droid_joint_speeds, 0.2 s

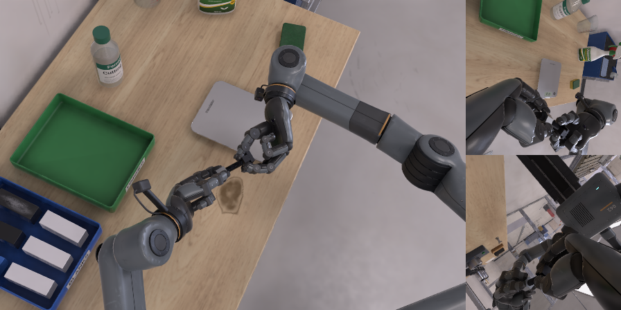R joints 79 6 -58 34 -28 105 -18, 488 203 266, -33 94 7, -92 -31 -26, 7, tips 17 37 123, 25 61 124, 6 60 124, -14 43 57. L joints -19 76 27 112 -54 61 -89, 471 260 270, 22 -97 1, -51 -11 85, 11, tips 16 -34 122, 25 -63 125, 6 -60 123, -14 -43 56. Torso joints 655. Camera 88 456 1223, 39 -22 -89, -35 -93 8

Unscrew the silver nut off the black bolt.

[0.12, 0.66, -0.02, 1.06, -0.98, -0.78, -1.19, 1.00, 0.000, 0.000, 0.000, 0.000, 0.000, 0.000, 0.000, 0.000, 0.000, 0.000, 0.000, 0.000, 0.13, 0.39, -0.18, -0.24, 0.37, 0.36, 0.51, 1.00, 0.001, -0.003, 0.005, 0.000, 0.005, 0.000, 0.000, 0.006, 0.000, 0.000, 0.000, 0.000, 0.000]
